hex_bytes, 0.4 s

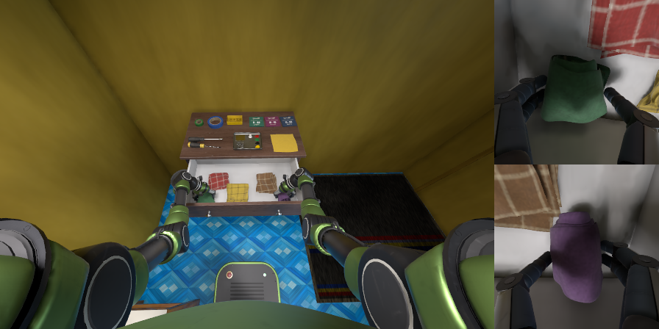R 229 961 443, 1 100 0, 99 -1 13, 68, tips 0 -43 145, 12 42 147, -12 42 147. L -261 960 434, 0 100 0, 99 0 13, 84, tips 0 51 146, 12 -50 147, -12 -50 147. Base. Head 0 54. Camera 984, 0 81 58, 100 0 0

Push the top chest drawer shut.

7F67EB7FE80080080055D8007988018008658018008687FF8047DF7FF8008008003A98008507FC8007B68068007B1808800800800800800
